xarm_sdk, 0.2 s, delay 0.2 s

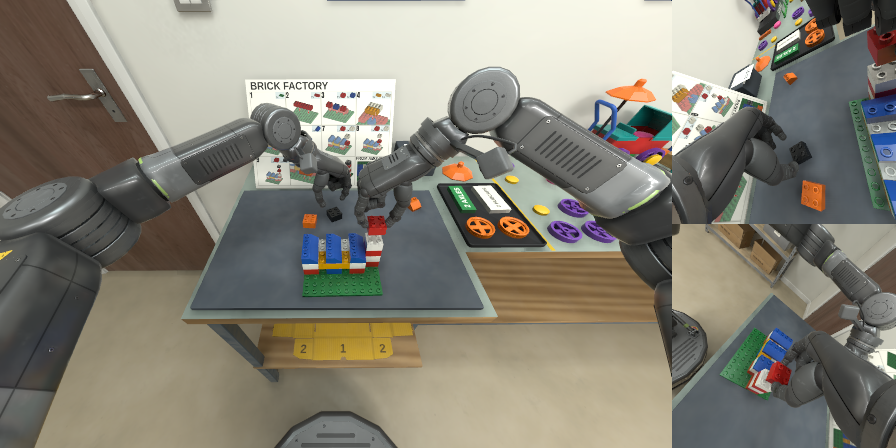R 472 -76 144, 0 0 -100, -2 100 0, 15, tips 15 26 124, 16 67 125, 6 45 63, -10 43 56, -22 42 51. L 620 6 75, 0 0 -100, -46 89 0, 24, tips 15 -20 124, 15 -74 125, 6 -44 74, -10 -41 66, -21 -39 59. Base. Head 0 34. Camera 186 -1 434, 69 0 -72, 0 -100 0
right.set_servo_cartesian([471.8, -75.6, 144.0, 179.7, -0.1, -178.6])
right.set_gripper_position(137)
right.move_thumb(15.1, 25.5, 123.9)
right.move_index(15.6, 67.0, 125.0)
right.move_middle(6.4, 45.0, 62.7)
right.move_ring(-10.1, 43.4, 55.7)
right.move_little(-21.8, 41.7, 51.3)
left.set_servo_cartesian([619.9, 6.0, 74.5, 180.0, 0.1, -152.6])
left.set_gripper_position(216)
left.move_thumb(15.3, -19.5, 124.3)
left.move_index(14.6, -74.2, 125.5)
left.move_middle(6.4, -43.6, 74.0)
left.move_ring(-9.7, -40.6, 66.1)
left.move_little(-21.0, -39.5, 59.5)
base.move(0.0, 0.0, 0.0)
head.move(-0.1, 34.1)

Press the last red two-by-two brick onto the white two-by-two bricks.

right.set_servo_cartesian([472.9, -76.1, 128.2, 179.7, -0.2, -179.1])
right.set_gripper_position(3)
right.move_thumb(16.1, 38.1, 120.9)
right.move_index(16.9, 54.9, 121.7)
right.move_middle(6.4, 45.0, 62.6)
right.move_ring(-10.2, 43.7, 55.4)
right.move_little(-21.4, 41.7, 51.4)
left.set_servo_cartesian([619.8, 6.1, 74.5, 179.9, 0.1, -152.6])
left.set_gripper_position(214)
left.move_thumb(15.2, -19.6, 124.3)
left.move_index(14.5, -73.8, 125.5)
left.move_middle(6.3, -43.5, 74.2)
left.move_ring(-9.8, -40.7, 65.3)
left.move_little(-21.6, -39.5, 59.0)
